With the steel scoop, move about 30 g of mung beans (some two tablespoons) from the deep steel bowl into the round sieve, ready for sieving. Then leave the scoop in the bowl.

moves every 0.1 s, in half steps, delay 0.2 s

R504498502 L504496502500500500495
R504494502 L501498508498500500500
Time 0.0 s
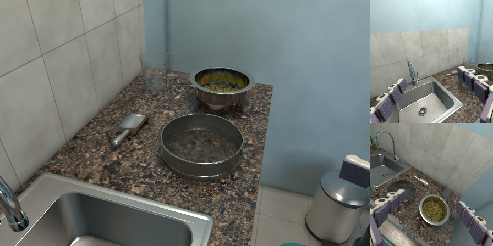C535 R582535480414551498492491599116e698491395 L527549290430507571570490571116e621489314

R502490504 L497502516496500500491
R502480506 L491508537490500501500
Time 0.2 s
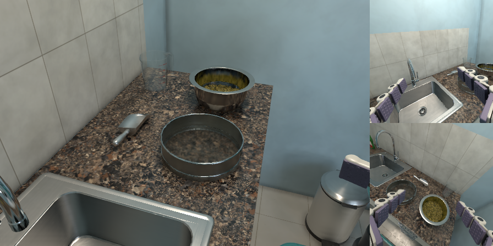C535 R582535480414551498492491599116e698491395 L527549290430507571570490571116e621489314

R500470506 L482516557484500503495
R499458508 L474526582478502504500
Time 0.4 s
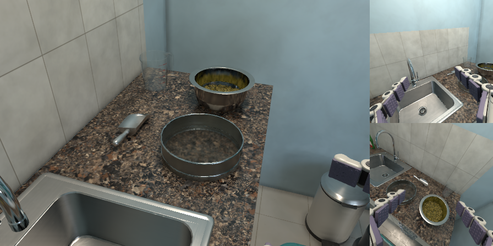C535 R582534480414551498492491599116e698491396 L526550292430509570570492571107e621488315

R497446510 L465534603472502504496
R497434512 L458540615466502504500
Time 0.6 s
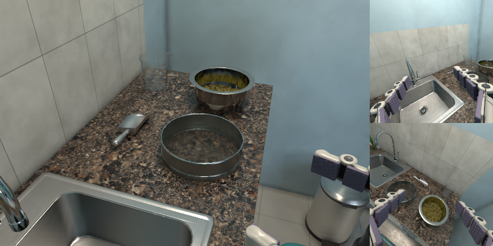C535 R581531481414551498492491599116e698491396 L523552298430512570570497571102e621487318

R495422512 L456542623464502504495
R495420512 L457544627464504502500
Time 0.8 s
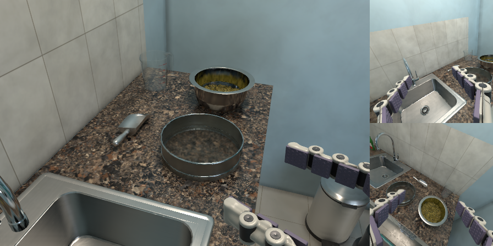C535 R581526482414551498492491599116e698490396 L520556307430517569571504571097e621486322

R495422512 L457544627464504502495
R497432510 L455546627464506502500
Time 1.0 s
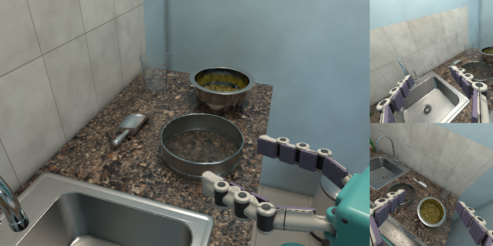C535 R580520483414552498492491599116e697490397 L516560317430523568571511569092e621484327

R499444510 L455546625462506503495
R499456508 L455546625462508503500
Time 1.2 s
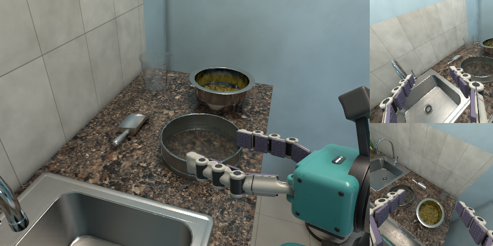C535 R580514483414552498492491599116e696489398 L512564327431529566572519566087e621483331

R500468506 L455546625464508502494
R502480504 L455548625464510502500
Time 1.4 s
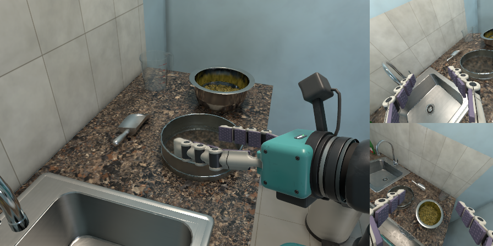C535 R579510484414552498492491599116e696489399 L507568338432536564574526562082e620483334

R502490502 L455550625464510502494
L453550626464510502500
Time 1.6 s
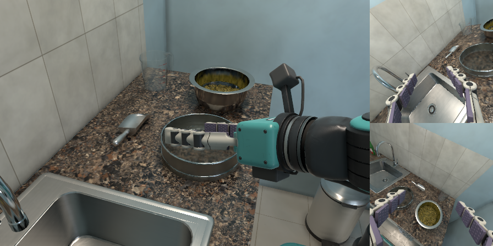C535 R579508484414551498492491599116e695488400 L503572348434542562575533558075e619483337

L452550624466512502493
L452550624466512500500
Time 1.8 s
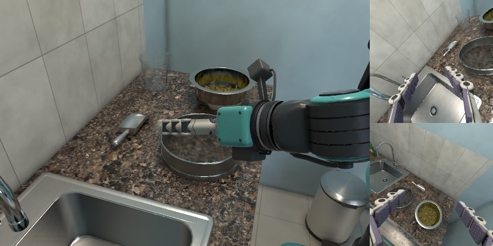C535 R579508484414551498492491599116e695488400 L499577358435548560576539552069e616483340

L452552622466514500493
L450554622466514500500
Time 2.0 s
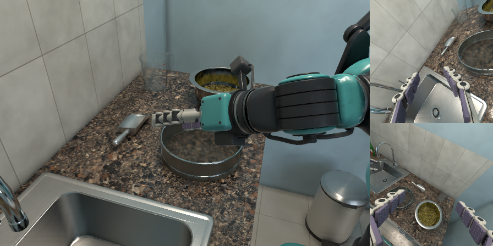C535 R579508485414551498492491599116e695488400 L495581368437553557578544545061e613485343

L450556622466514500493
L450558620468516500500
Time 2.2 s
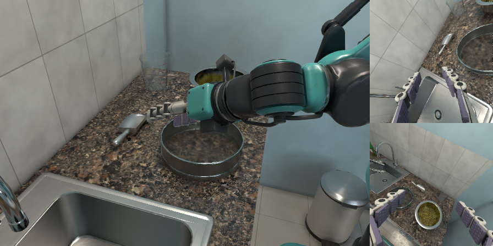C535 R579508485414551498492491599116e695488400 L491586378440559554580548537054e608486347

L450560620468516498491
L452562618468518498500
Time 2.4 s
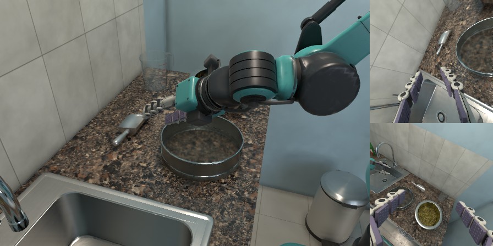C535 R579508485414551498492491599116e695488399 L485592391442565550581552527043e603489351

L450562616468518498493
R504496500 L452566614470518498500
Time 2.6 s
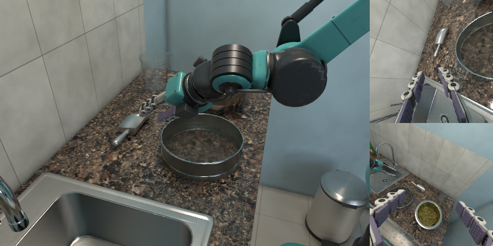C535 R579508485414551498492491599116e695488399 L481598401445570546583553518034e597492355

L449568610470518496500
L449572606470518496500
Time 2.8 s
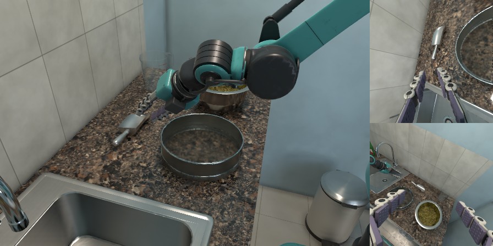C535 R579508485414551498492491599116e695488399 L478602408448573544584554511030e592497361

L447576604470520496500
L449582598472520496500
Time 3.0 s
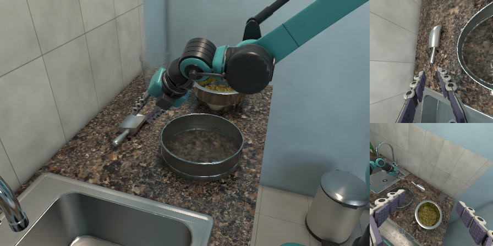C535 R579508485414551498492491599116e695488399 L473608417451577540585553502030e586503366

L448586590472522496500
L453584577474520496500
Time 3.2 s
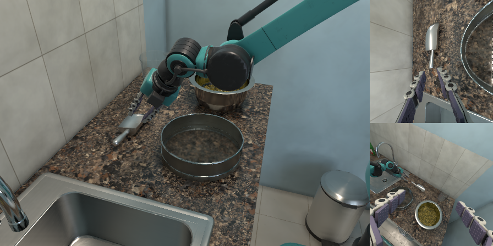C535 R579508485414551498492491599116e695488399 L469615425454581536585552492030e581511372

L458576563478518496500
L469562546484514497500
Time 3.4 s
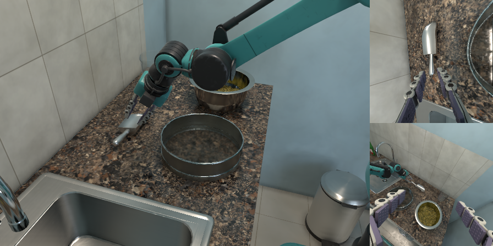C535 R579508485414551498492491599116e695488399 L464623432458585532585549483030e576520377

L480544527488510497500
L489526515
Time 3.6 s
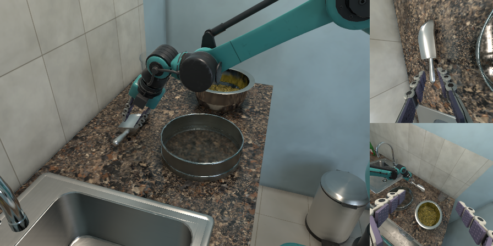C535 R579508485414551498492491599116e695488399 L461629437460587529585547476030e572528380

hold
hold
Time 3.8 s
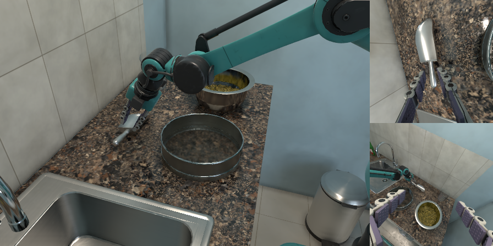C535 R579508485414551498492491599116e695488399 L459632439461588527585545473030e571532382

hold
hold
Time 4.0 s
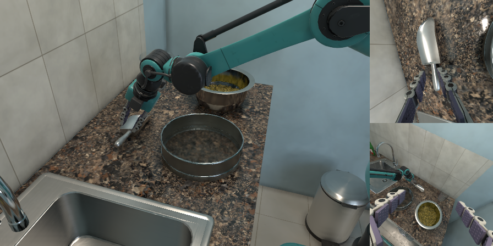C535 R579508485414551498492491599116e695488399 L459633439462588527585545473030e570533382

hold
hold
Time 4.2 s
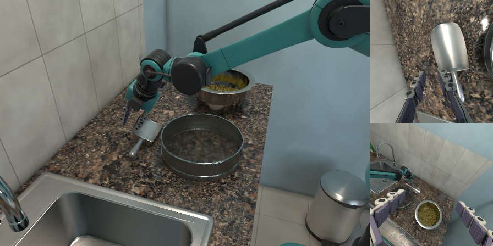C535 R579508485414551498492491599116e695488399 L459633439462588527585545473030e570533382

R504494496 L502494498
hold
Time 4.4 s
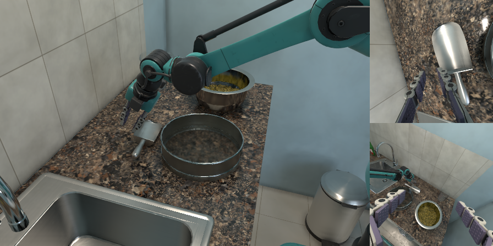C535 R579508485414551498492491599116e695488399 L459633439462588527585545473030e570533382

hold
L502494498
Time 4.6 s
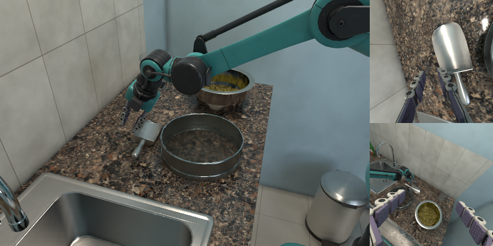C535 R579508485414551498492491599116e695488399 L459633439462588527585545473030e571533382

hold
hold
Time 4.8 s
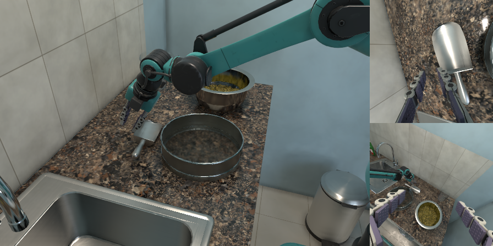C535 R579508484414551498492491599116e695489399 L459632439461588527585545473030e571533382

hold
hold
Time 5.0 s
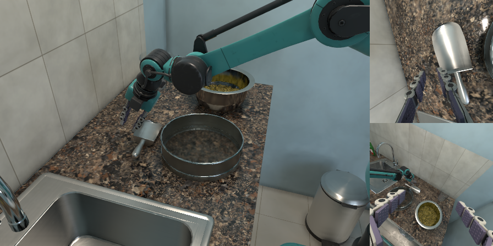C535 R579508485414551498492491599116e695489399 L459632439461588527585545473030e571533382

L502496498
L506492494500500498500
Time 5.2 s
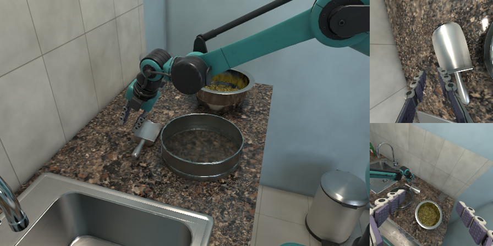C535 R579508485414551498492491599116e695489399 L459632439461588527585545473030e571533382

L509488487500498494500
L518484477501496490500
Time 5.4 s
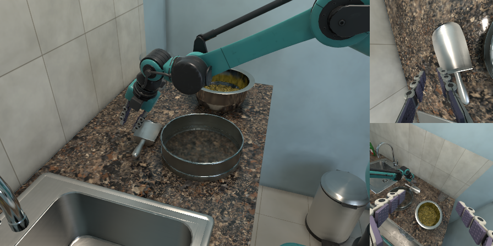C535 R579508485414551498492491599116e695489399 L459632439462588527585545473030e571533382

L528482464503494484500
L537486453502494478500
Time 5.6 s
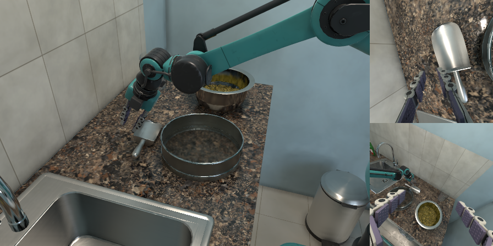C535 R579508485414551498492491599116e695489399 L461631437464590527587542474030e571532381

L542494445502492474500
L542502447502492474500
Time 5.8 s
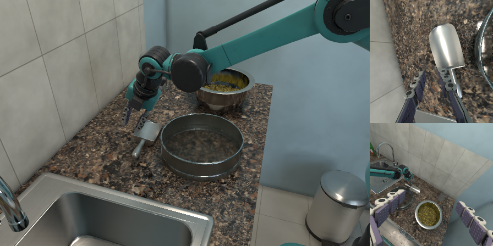C535 R579508485414551498492491599116e695489399 L463630434468591527589539476030e571529379

L539510453500494476500
L528514464501496480500
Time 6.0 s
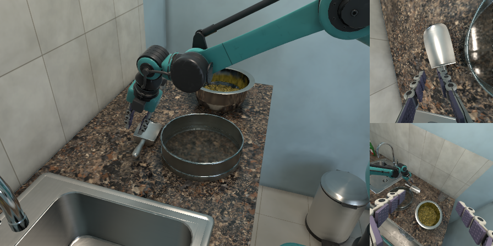C535 R579508484414551498492491599116e695488399 L467630430474593527592532478030e571527377

L518514477499496486500
L511508487
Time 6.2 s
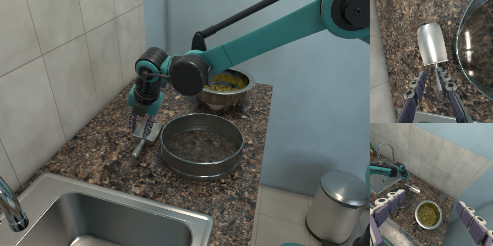C535 R579508484414551498492491599116e695488399 L469632426481594527595525479030e571527376

L506502496500498496500
hold
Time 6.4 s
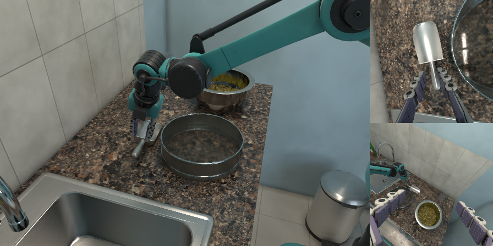C535 R579508484414551498492491599116e695488399 L470633425482595526595523480030e570528375

hold
hold
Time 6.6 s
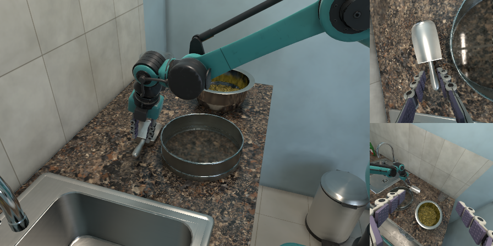C535 R579508484414551498492491599116e695488399 L470633425483595526595523481030e570528375

L502504500
L500512502500500500496
L498526506
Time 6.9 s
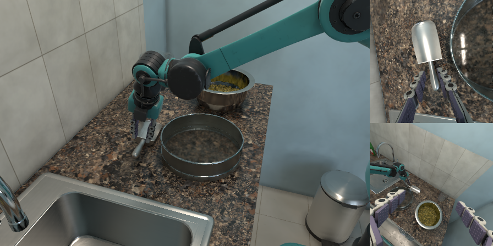C535 R579508484414551498492491599116e695488399 L470633425483595526595522481030e570528375

L495538510
L495542512
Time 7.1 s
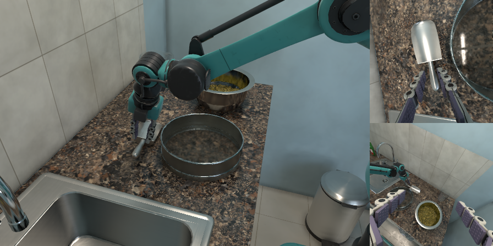C535 R579508484414551498492491599116e695488399 L470635425483595526595522481030e569530376

L495542512
L497534512
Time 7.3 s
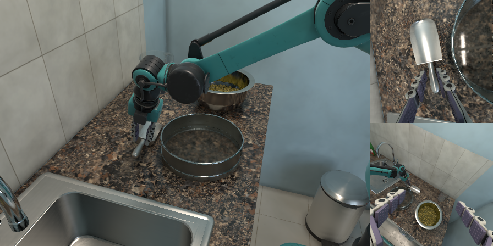C535 R579508484414551498492491599116e695489399 L469638426483595526596522481026e568533377

L499526512
L499518512
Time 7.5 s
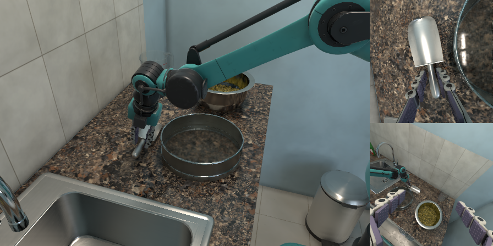C535 R579508485414551498492491599116e695489399 L469642427483595526596522481026e567536377

L501510514
L503504512
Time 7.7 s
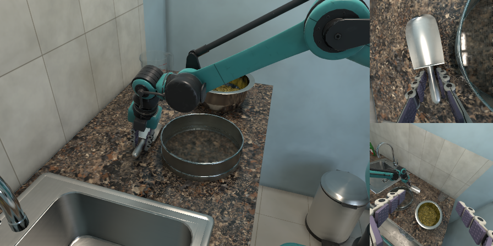C535 R579508484414551498492491599116e695489399 L469644428483595526596522481026e567538378

L503500508
L502498504
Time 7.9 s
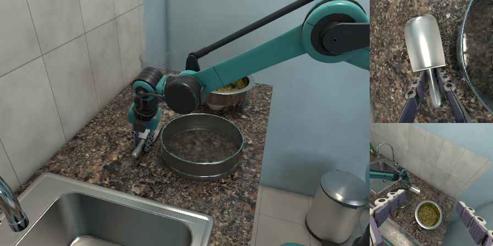C535 R579508484414551498492491599116e695489399 L469645430483595526596522481026e567539379

hold
hold
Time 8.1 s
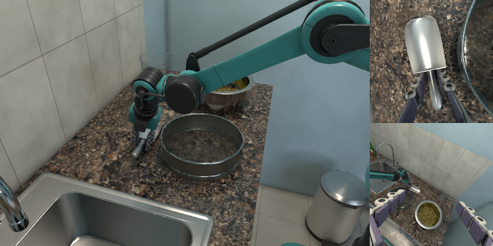C535 R579508484414551498492491599116e695489399 L469645430483595526596522481026e567539379

L502498500502500500490
L502498500502500500490
L502498500502500500490
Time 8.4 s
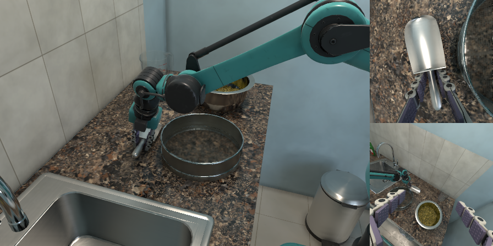C535 R579508484414551498492491599116e695488399 L469645430483595526596522481026e567539379

L502496500500500500483
hold
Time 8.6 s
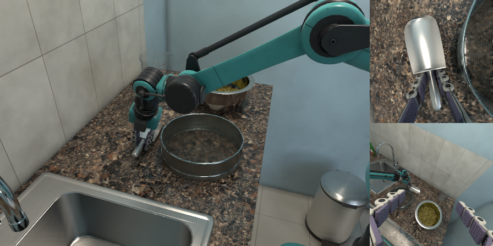C535 R579508484414551498492491599116e695488399 L469646430483595527596522481017e567539379

hold
hold
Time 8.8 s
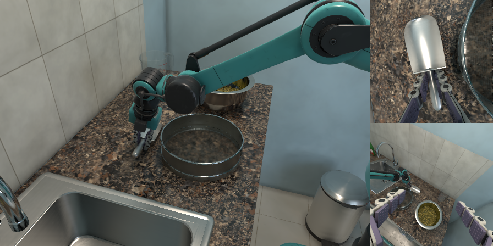C535 R579508484414551498492491599116e695488399 L469646430483595527596522481017e567539379

hold
hold
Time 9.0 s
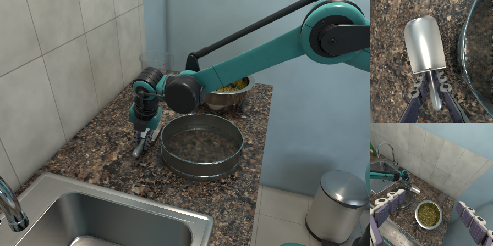C535 R579508485414551498492491599116e695489399 L469646431483595526596522481016e567539379

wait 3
L502484500498502502500
L504470502496506502500
L511444507490510503500
L517422515486514503500
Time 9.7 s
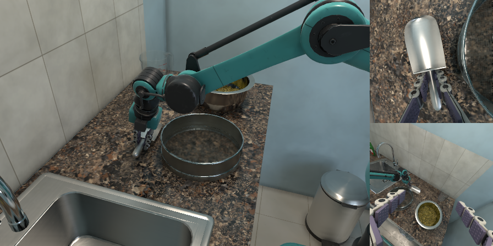C535 R579508484414551498492491599116e695489399 L469644431483595526595523479016e567538379

L526398528480520505500
L535384540478524507500
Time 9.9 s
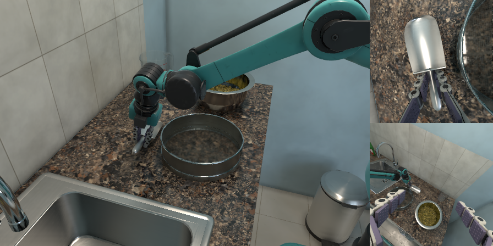C535 R579508484414551498492491599116e695489399 L469641431483596524595522476016e569535380

L546380551476526508500
L554384560476526508500
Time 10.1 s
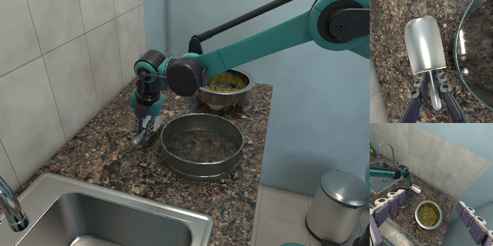C535 R579508484414551498492491599116e695489399 L471632434483597519593522470016e572529382

L561392570477524510500
L567400576477524510500
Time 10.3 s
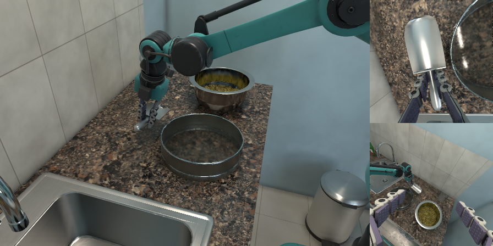C535 R579508484414551498492491599116e695489399 L475622438482597514590522461016e576524384

L572408581479524511500
L574414585479524511500
